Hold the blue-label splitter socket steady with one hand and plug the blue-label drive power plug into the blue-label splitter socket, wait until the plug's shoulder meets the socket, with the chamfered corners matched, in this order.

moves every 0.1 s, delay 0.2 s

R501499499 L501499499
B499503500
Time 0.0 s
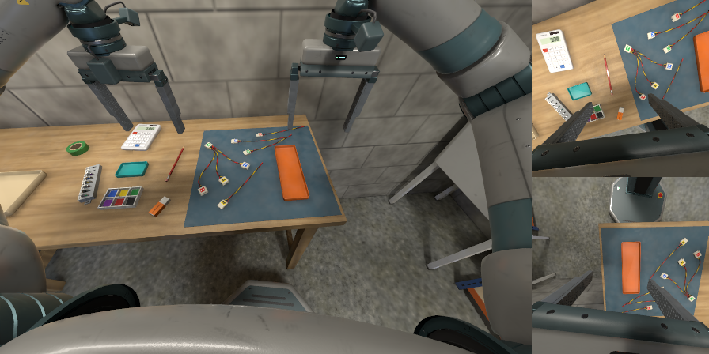C552 R532570344500600500400500508128e606539327 L428572346500600500600500492128e360542312

B495512500
B490524500
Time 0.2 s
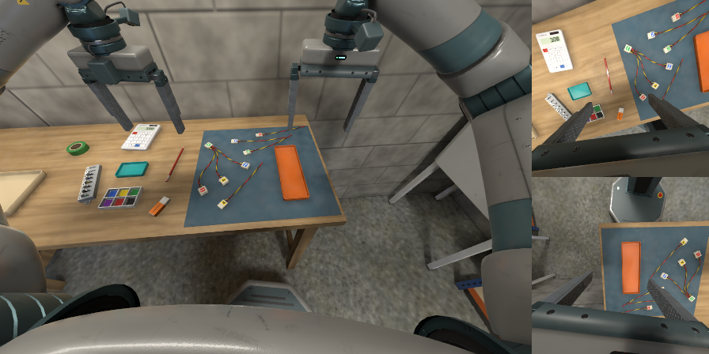C552 R532570344500600500400500508128e606539327 L428572346500600500600500492128e360542312

B484537500
B480547500
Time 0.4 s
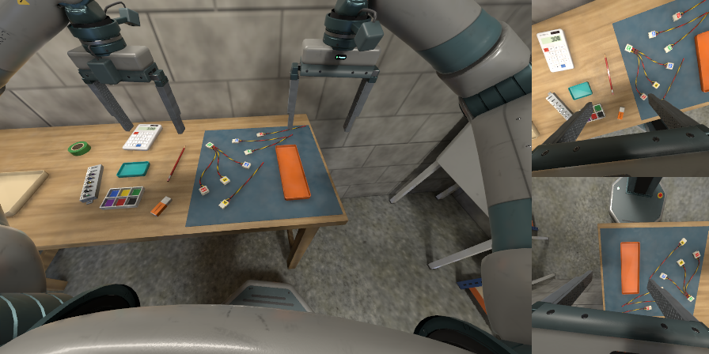C552 R532570344500600500400500508128e606539327 L428572346500600499600500492128e360542312

B477555500
B475559500
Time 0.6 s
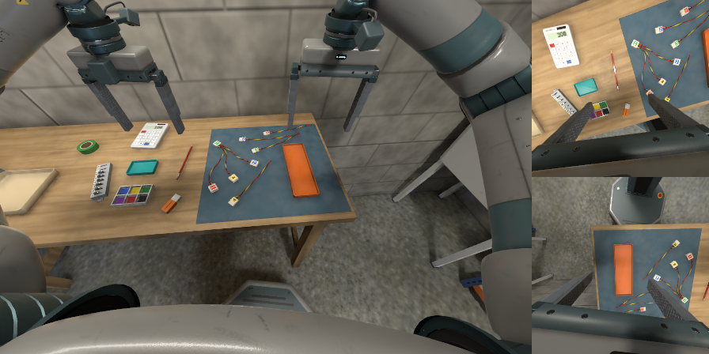C552 R532570344500600500400500508128e607539327 L428572346500600499600500492128e362542312

B474562500
B474562500
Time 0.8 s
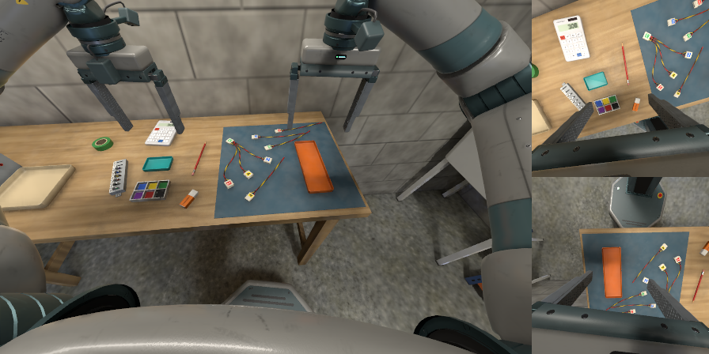C552 R532569344500600500400500508128e609539328 L428572346500600500600500492128e363542313

B476559500
B478553500
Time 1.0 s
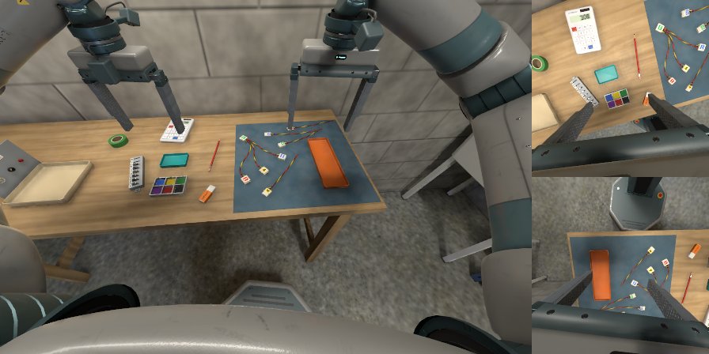C552 R532570344500600500400500508128e609539328 L428572346500600500600500492128e364542313

B481545500
B485535500
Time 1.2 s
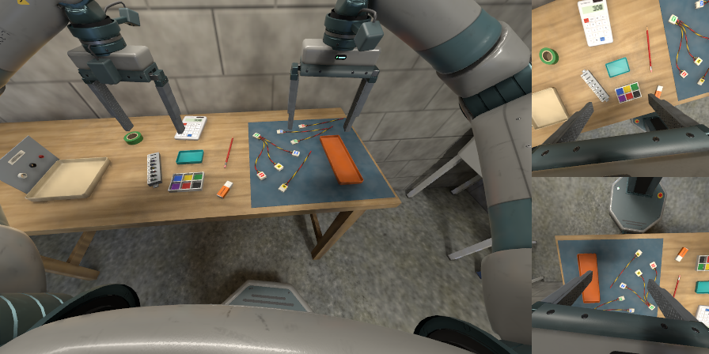C551 R532569345500600500400500508128e610539328 L428572346500600500600500492128e364542313

B490523500
B496511500
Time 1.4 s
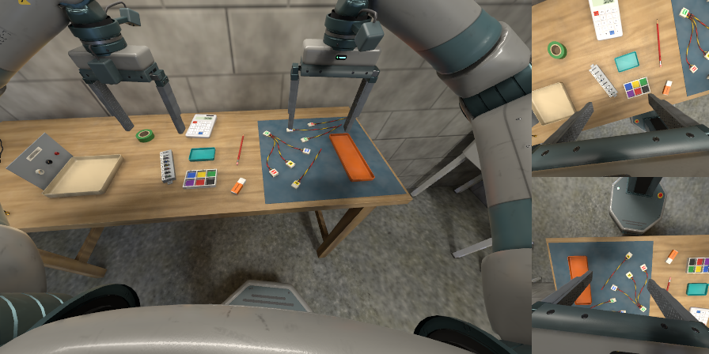C551 R533570345501600500400501508128e609539328 L429572346501600500600499492128e363542313

hold
hold
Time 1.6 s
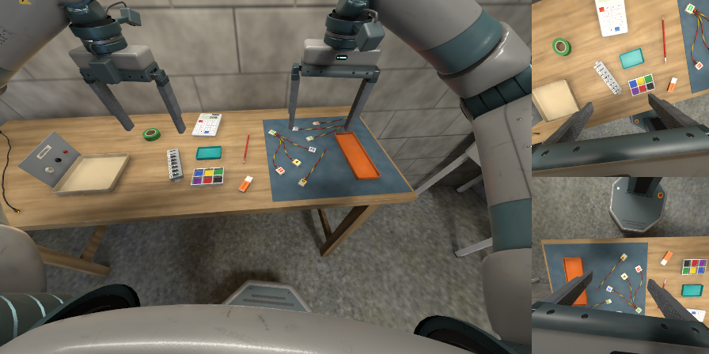C551 R533570345501600500400501508128e608539327 L429572346501600500600499492128e362542313

hold
hold
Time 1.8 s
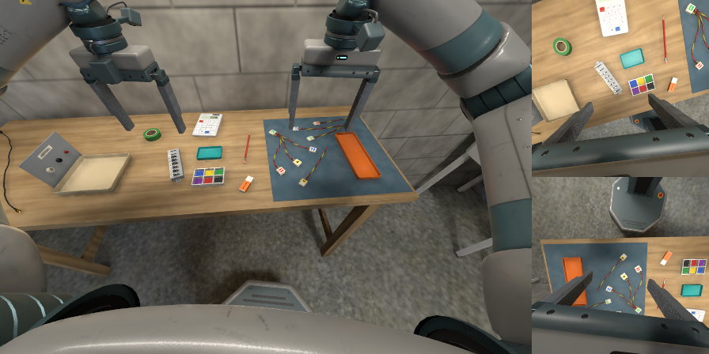C552 R533570345500600500400500508128e607539327 L429572346500600500600500492128e361542313

hold
hold
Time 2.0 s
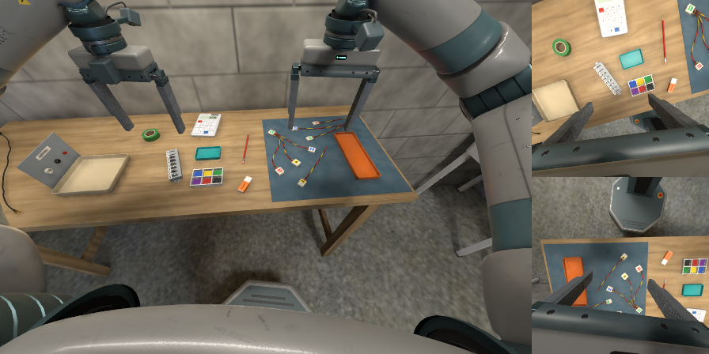C552 R532570345500600500400500508128e606539326 L428572346500600500600500492128e360542312

hold
hold
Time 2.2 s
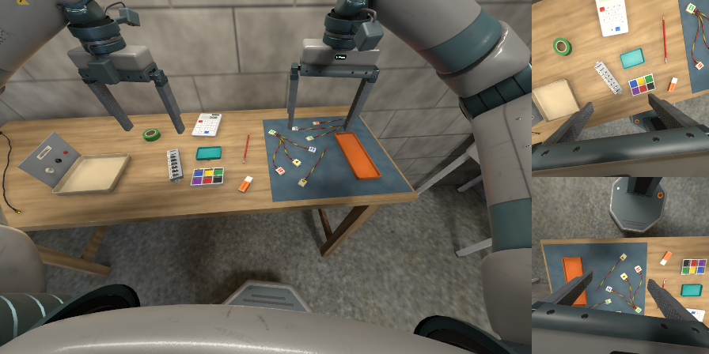C551 R532570344500600500400500508128e606539327 L428572346500600500600500492128e361542312

R501501503500503502460e503500499 L508500501500492500460e504491502
R500503509500506503460e506498497 L515501502500482500460e505480502
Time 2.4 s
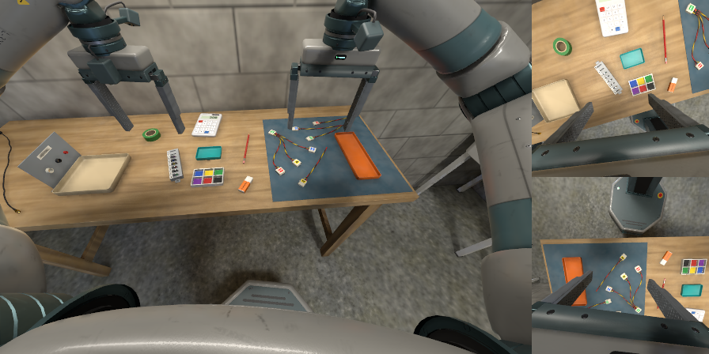C552 R532570345500600500400500508128e606539327 L428572346500600500600500492128e360542312

R500506517500511506460e511496494 L526502506500469500460e510466504
R501508523499514508460e514494492 L534503508500459500460e516458507
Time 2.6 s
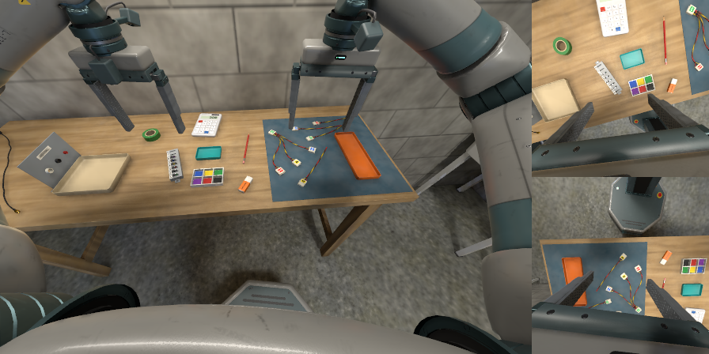C552 R532570345499600500400499510107e606539327 L429572346500600499600500496110e360542312

R502509527499516509460e516494491 L539504510500452500460e523462513
R501510529498517510485e515493491 L541505510501449500484e527472518
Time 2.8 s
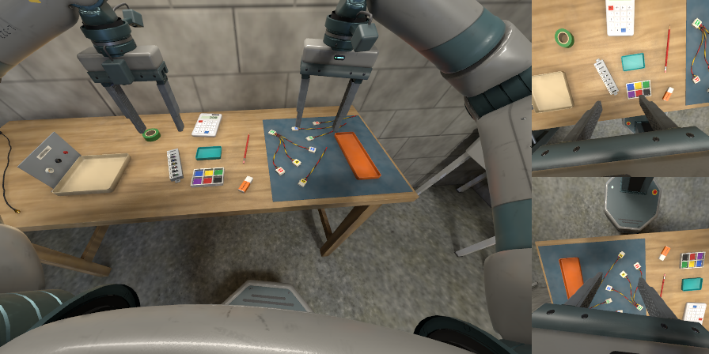C552 R532571348497600500401497516068e608538326 L433573347500600499599500513072e362537312

R500510529498517510500e513494492 L541506510501448500500e530482522
R500510529498518510500e510501494 L541506510501448500500e530487523
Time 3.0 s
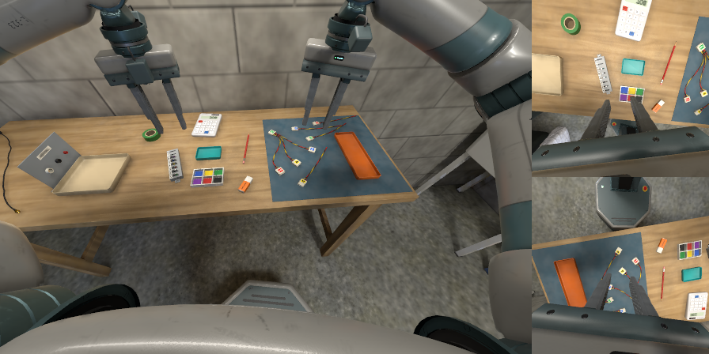C552 R532573353491600499403492525038e610537324 L439574349500600499592501540040e365530314

R500510529498518510500e507508497 L542505511501448499500e532488523
R500510529497518510500 L542506511501448499500e533488522
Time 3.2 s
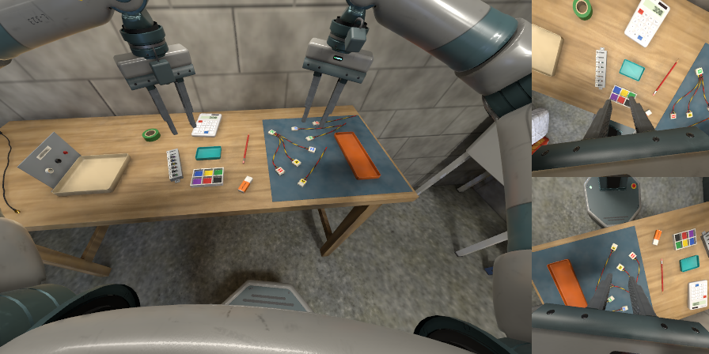C552 R532575358486599498407487534038e612536323 L446575351499600499576501565040e369526317

R500511529496517509500 L542506510501448499500
R499511528496517509500 L541506510500448500500
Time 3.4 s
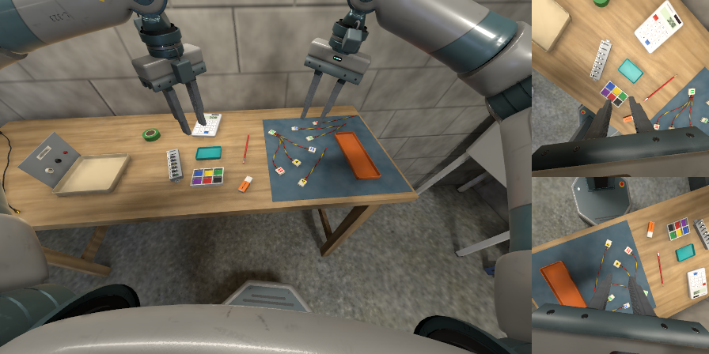C552 R532576363480598499412483544038e614536322 L453576353500600500554501584040e374524321

R499511528496516509500 L541506510500448500500
R499511528495516510500 L541506511501449500500
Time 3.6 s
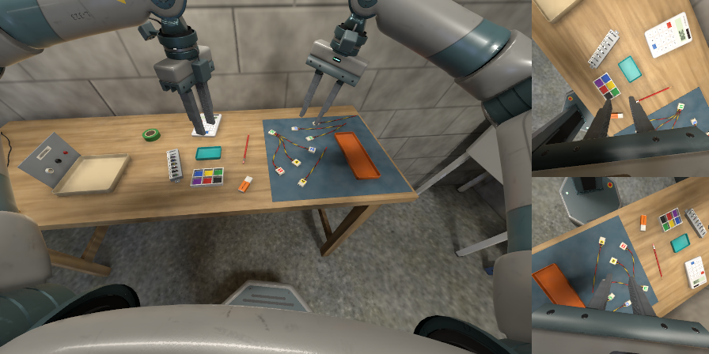C552 R532578367475597498418480553038e614539322 L460577355500600500527500596040e380522324

R500511528495516510500 L541507510501449500500e538489517
R499512528494517509500 L541507510501448499500e537487514
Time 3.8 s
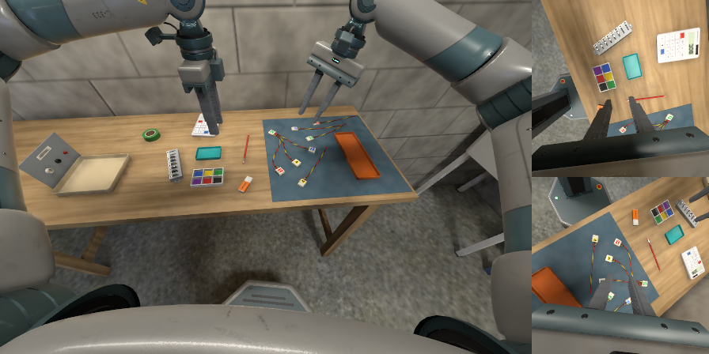C552 R531580372470595498424477561038e614541322 L466579357499600499498501600040e386520328

R499512527494516509500 L540507510501448499500e538490514
R499512527493516509500e492521505 L540507510501448499500e537497515
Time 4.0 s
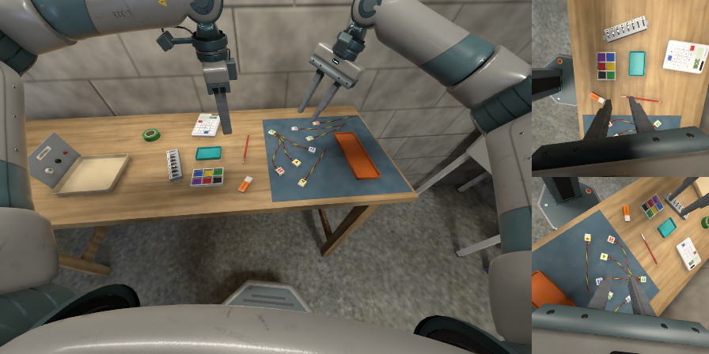C552 R531582377464593498431475568038e614544322 L473580358499600499469500595040e392518331

R499513527493516509500 L540508511501448500500
R499514527492516509500 L540509510501448500500
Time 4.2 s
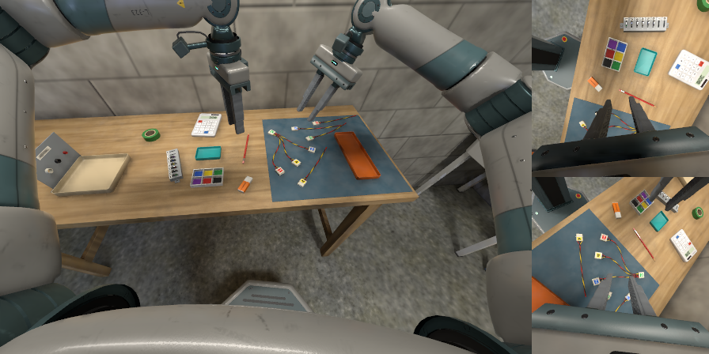C552 R531584382460591497439475575038e614546323 L479581360500600499443500582040e398516333

R499515527492515509500 L541510510501448500500
R499515526492515509500 L541510510501449499500
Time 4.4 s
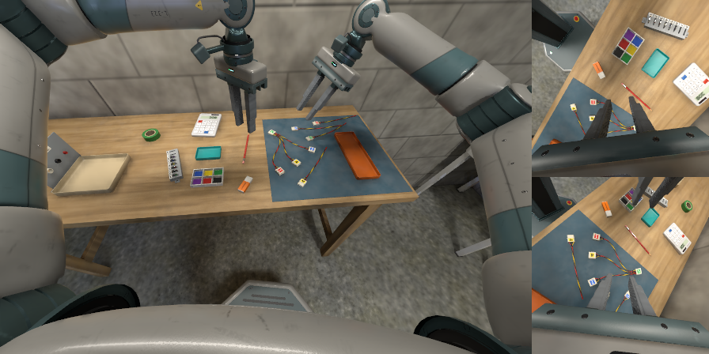C552 R531587386455589497447476582038e613550324 L486582362499600499421500562040e404515335

R499515525492515509500 L540510510501449499500
R499516524491515509500 L539511510501449499500
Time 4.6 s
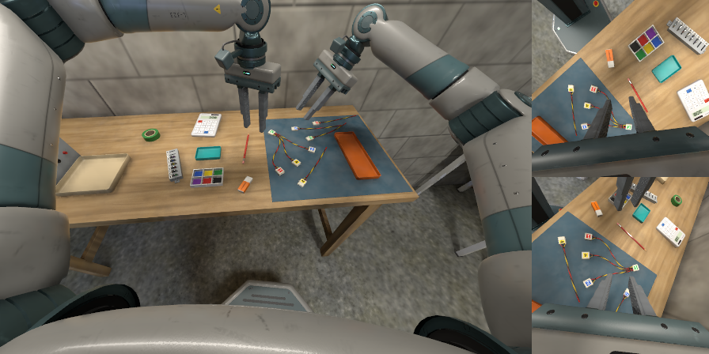C552 R531589391450586497456478587038e611553324 L493584364499600500407499536040e411514337

R499518524490514509500 L539512510501448500500
R499519523490514508500 L538513510501448500500
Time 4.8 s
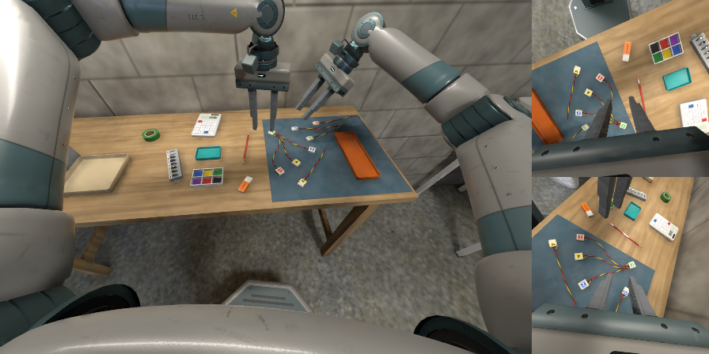C552 R531592395445584497465480591038e610555325 L499586366500600500400500508040e417514338

R499520521490514508500 L538515510501448500500e544499504
R499521520490514508500 L537517510501448499500e543500503
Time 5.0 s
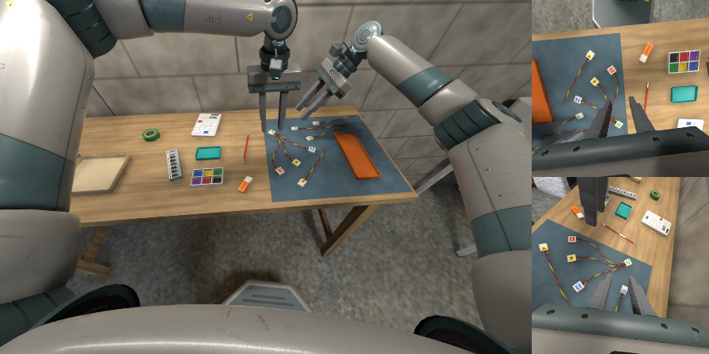C552 R530595399441580496473484595038e608558326 L506588368499600500402499478040e424513340

R498523517489513509500 L535519509501448499500
R499524514489512508500 L533521509501450499500
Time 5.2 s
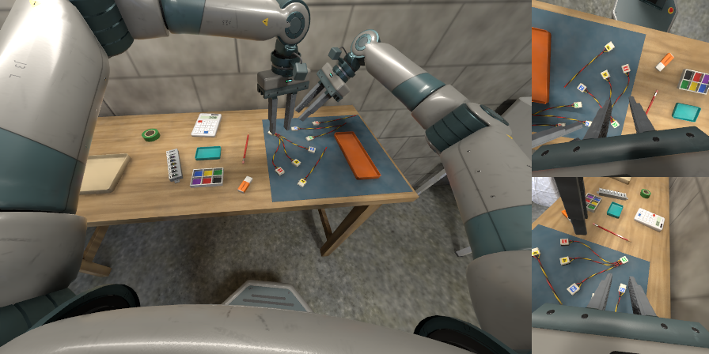C552 R530598403437577497481489598038e605561327 L512591369499600500413499451040e431513340

R499523510492509506500 L528523507501458500500
R499520506 L522524506500468500500
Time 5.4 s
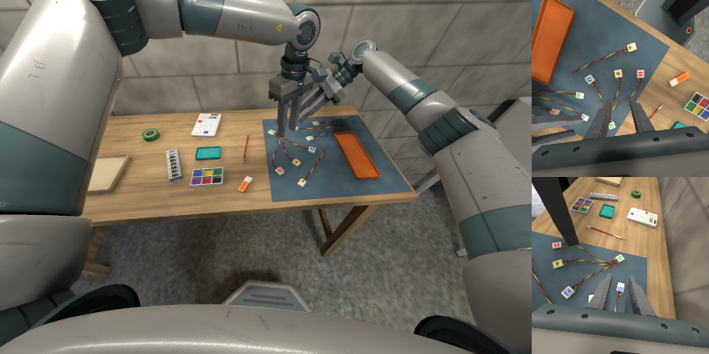C552 R530602406433574496489495599038e603563328 L518594371500600500431500428040e438513341

R499515503498503501500 L514522503500481500500
R499511501 L507519501
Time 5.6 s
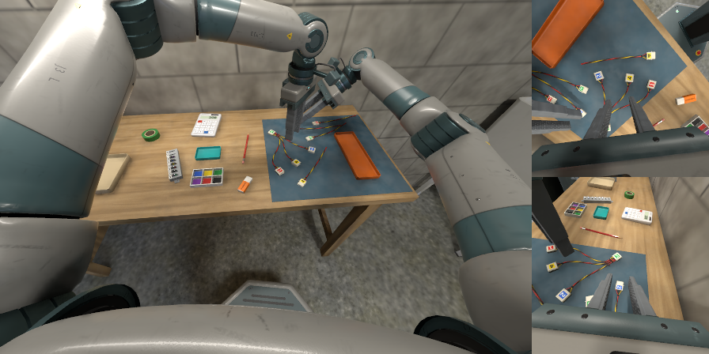C552 R530606408430571496494499600038e601566328 L523598372499600500451500413040e444514341

R498506500500501500500 L502512500
L500507499
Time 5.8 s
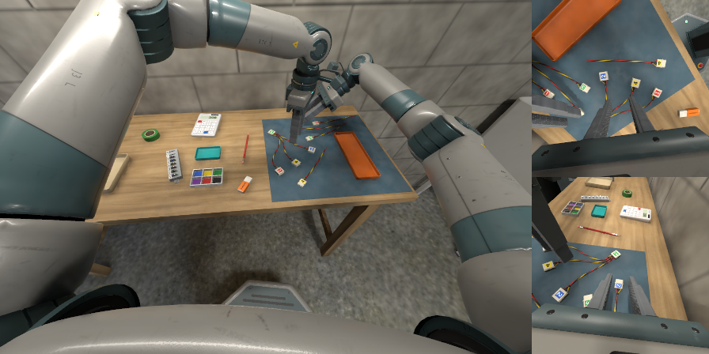C552 R530609408429571496495500600038e600568328 L525602373499600499460499408040e448516341

hold
hold
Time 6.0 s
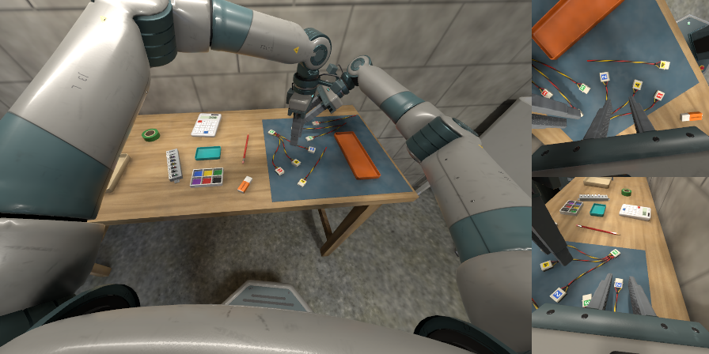C552 R530610408429571497496500600038e600569328 L526604373499600499461499408040e449517342

hold
hold
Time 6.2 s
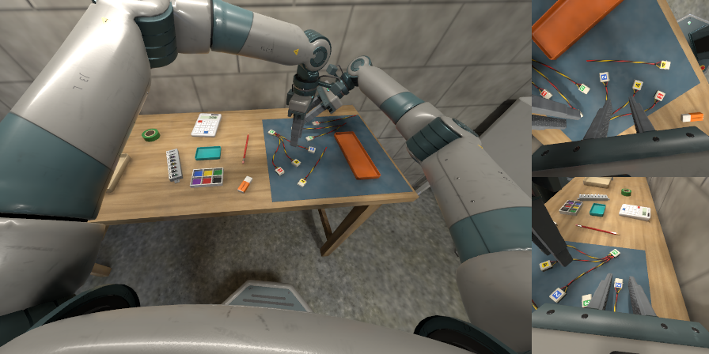C552 R530610409429571497496500600038e600569328 L526605373499600500461499408040e449517342

hold
R499498498
R498498497 L498498498
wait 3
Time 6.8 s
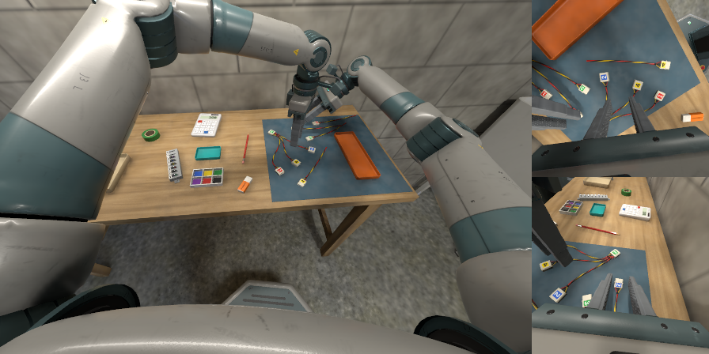C552 R530610408429571497496500600038e600569328 L526605373499600500461499408040e449517342

R499506498500501500494
R498513498
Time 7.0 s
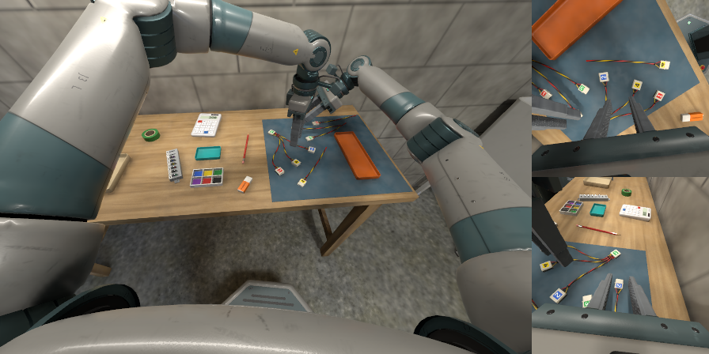C552 R530610408429571497496500600038e600569328 L525605373499600500461499408040e449517342

R498516498
R498515498500501500500
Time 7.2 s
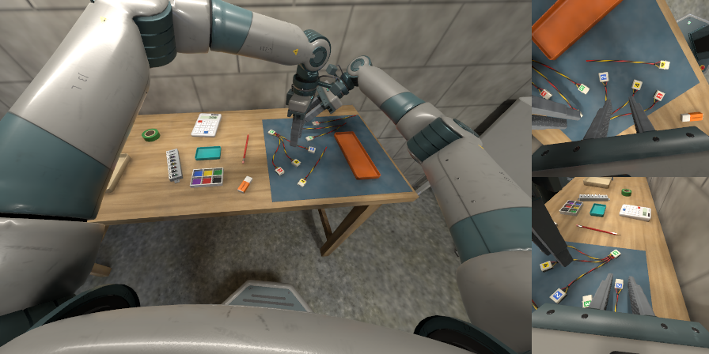C552 R530610408429571497496500600032e600570328 L525605373499600500461499408040e449517342

R498509499
R499505498
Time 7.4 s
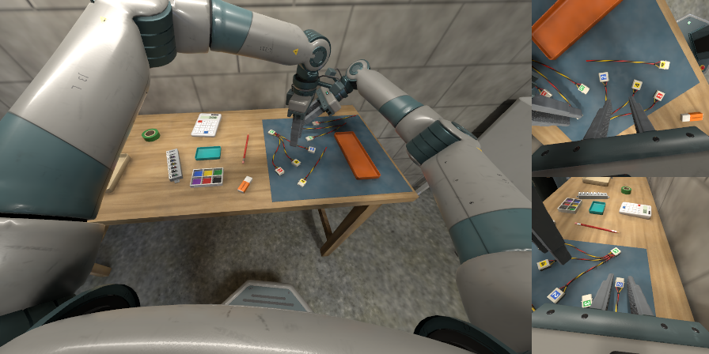C552 R530613408429571497497500600032e600571327 L525605373499600500461499408040e449517342

hold
hold
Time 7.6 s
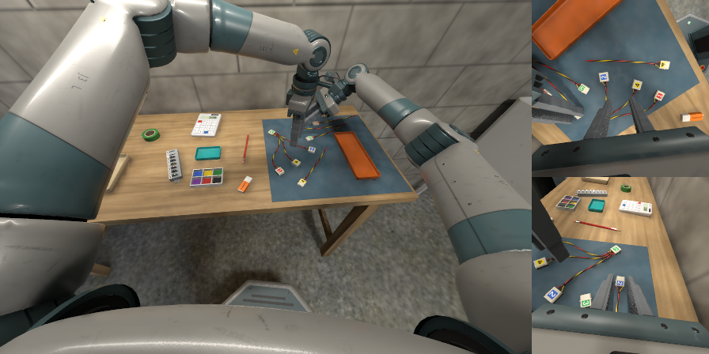C552 R529616408429570498497500600032e601573327 L525605373499600500461499408040e449517342

R499500499
R499499499500500500468
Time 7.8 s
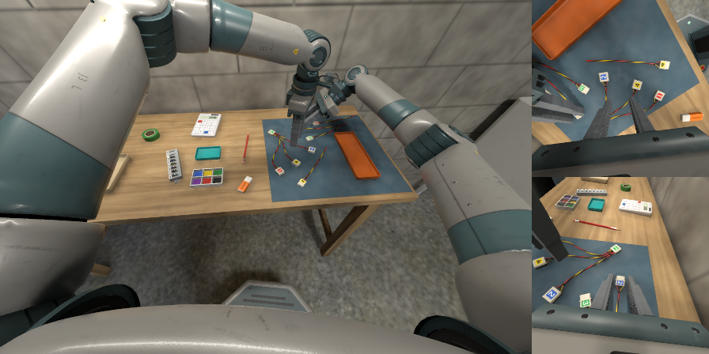C552 R529616408429570498497500600032e601573327 L525605373499600500461499408040e449517342

hold
hold
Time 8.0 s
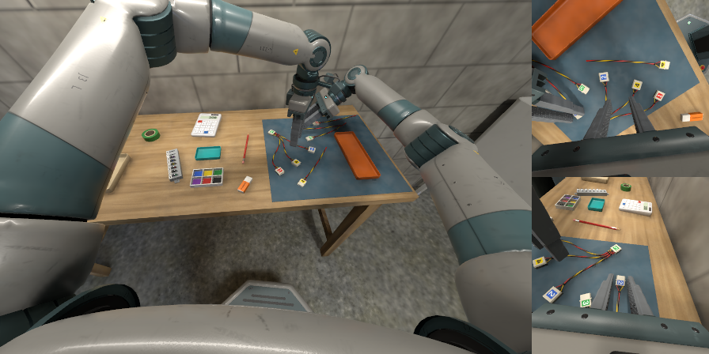C552 R529616408429571498497500600032e601573327 L525605373499600500461499408040e449517342

hold
hold
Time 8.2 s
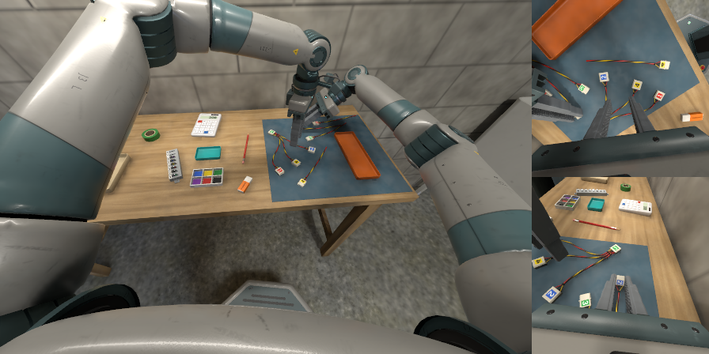C552 R529616408429570498497500600020e601573327 L525605373499600500461499408040e449517342

hold
R500488497e501492500
R503476493501502500500
R511462484501507500500
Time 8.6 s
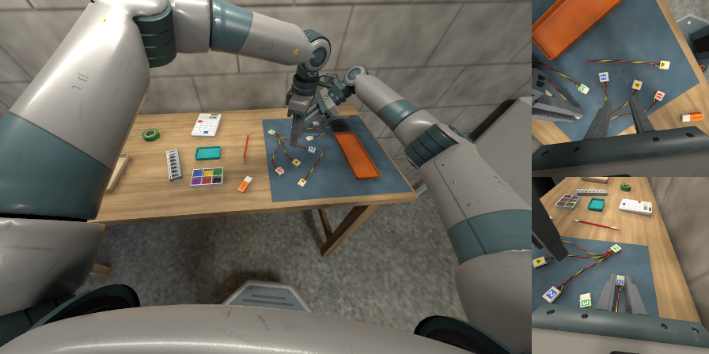C552 R529616408429570498497500600020e601573327 L525605373499600500461499408040e449517342

R519456472500512500500
R527457460500515500500
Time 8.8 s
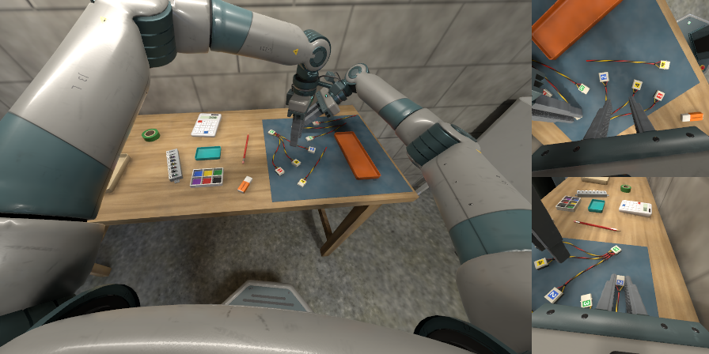C552 R530614407429570498498500600020e602572327 L525605373499600500461499408040e449517342

R531464451500517501500 L500499499
R534476446500517501500e568495447 L506499501
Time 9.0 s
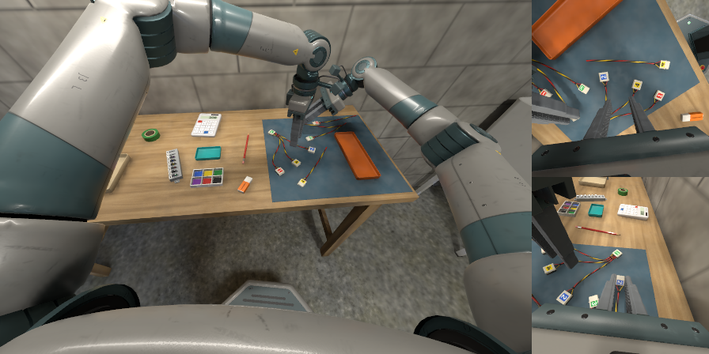C552 R532607404430571503504499600020e611570323 L525605373500600500461499408040e449517342

R535487443499517501500e564494443 L514500504
R535500443499517500500e558497440 L526502506501500499500
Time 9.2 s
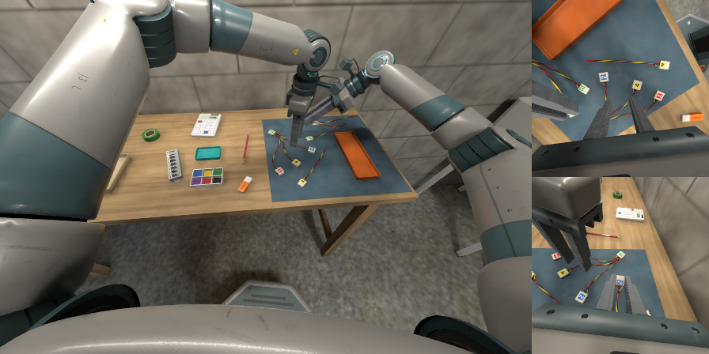C552 R537601397430571510513499599020e622568316 L525605373499600500461499408040e449517342

R532512445499516500500 L534506509
R523524455499512500500 L532511508
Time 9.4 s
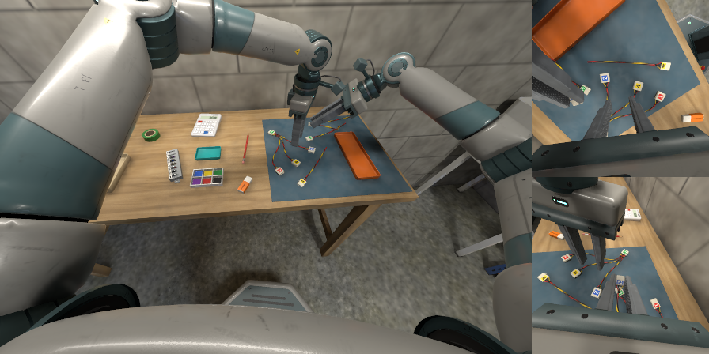C552 R543598388432571517523499597020e634567306 L527605373500600500461499408040e450518342

R512530468499507501500 L525516506
R502529483 L514517503
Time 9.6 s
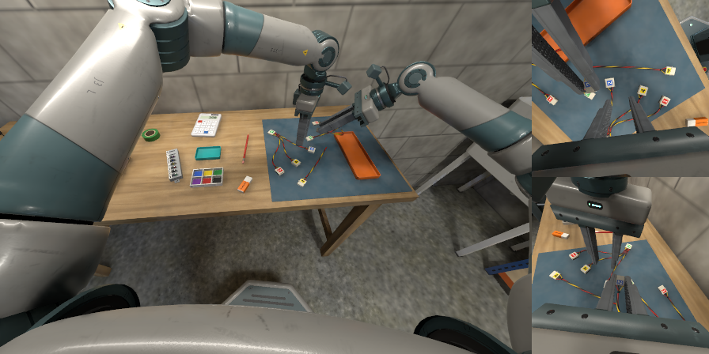C552 R549599380434571524533499594020e643567296 L532605375500600500461500408040e455520342

R496523493 L506515502
R494514498 L501509500
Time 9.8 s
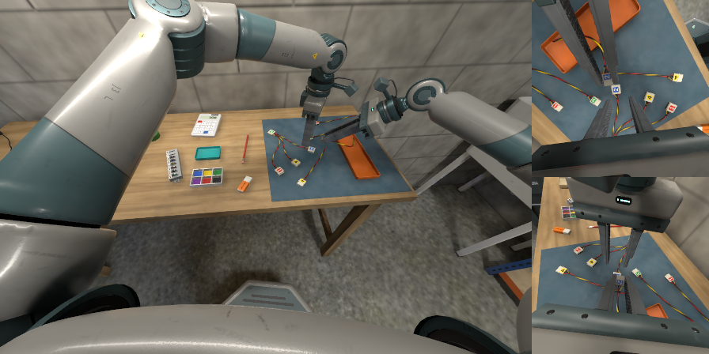C551 R551604373435571527538499592020e647568289 L537608376500600500461500408040e461523342

R496507499 L500505499
hold
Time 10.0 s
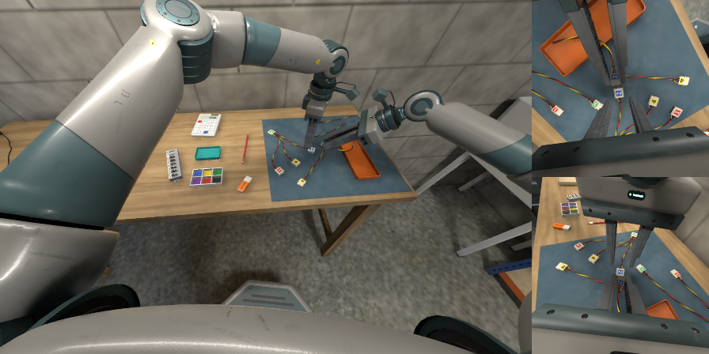C552 R551608372435570527539500592020e648570287 L539611377500600500461500408040e463525342

hold
hold
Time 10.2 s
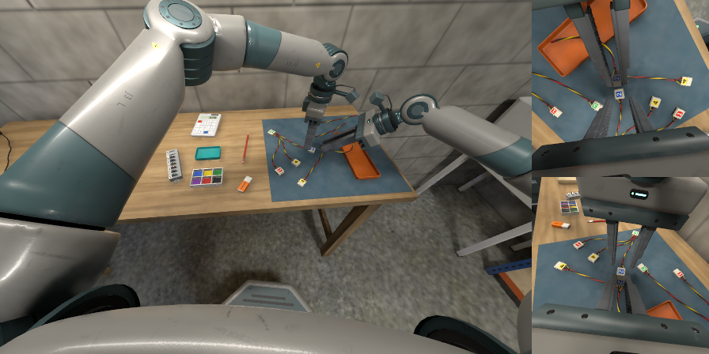C552 R551610372435571527538500592020e648571287 L539612377500600500461500408040e463525342

hold
R498503501 L500506499500500500495
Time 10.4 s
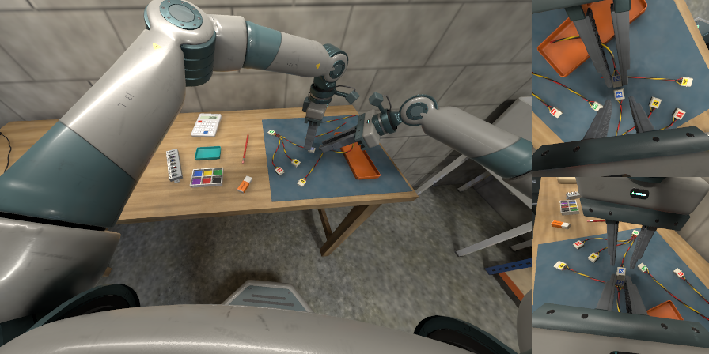C552 R551610372435571527538500592020e648571287 L539612377500600500461500408040e463526342

R497507502500501499500 L501513499
R497510503 L501517499
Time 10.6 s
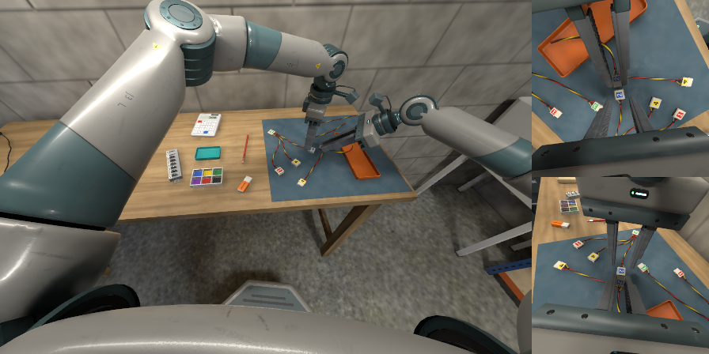C552 R551610372435571527539500592020e648571287 L539612377500600500461500408040e463526342

R497509503 L500515500
R497505501501501500500 L499510499
